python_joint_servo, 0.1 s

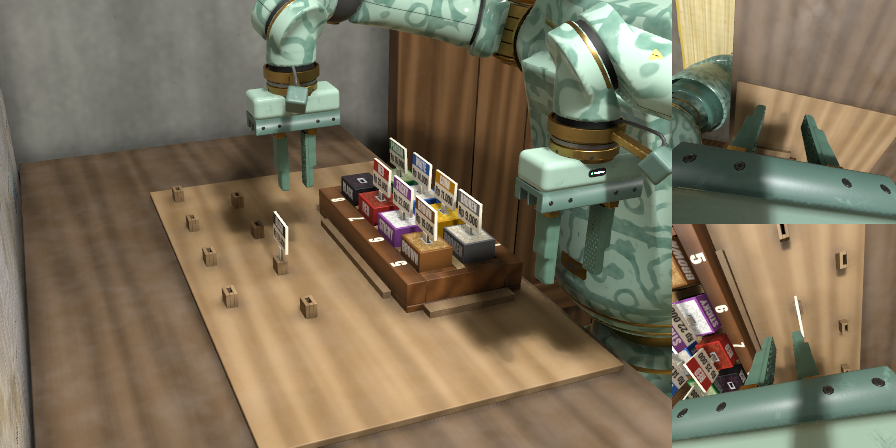R joints 118 22 -95 87 -114 113 -62, 556 -102 140, -1 -1 -100, 100 -2 -1, 22. L joints 122 69 -88 133 149 -122 16, 393 265 159, 0 1 -100, 100 -2 0, 45. Torso joints 209. Base. Camera 865 855 541, -32 -85 -42, -93 36 -1
right.servo_j([2.067, 0.391, -1.655, 1.520, -1.994, 1.971, -1.074])
right.gripper.move(0.022)
left.servo_j([2.135, 1.207, -1.544, 2.317, 2.603, -2.132, 0.282])
left.gripper.move(0.045)
torso.move(0.209)
base.move(0.000, 0.000, 0.000)

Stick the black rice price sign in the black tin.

right.servo_j([2.028, 0.350, -1.671, 1.420, -2.010, 1.919, -1.117])
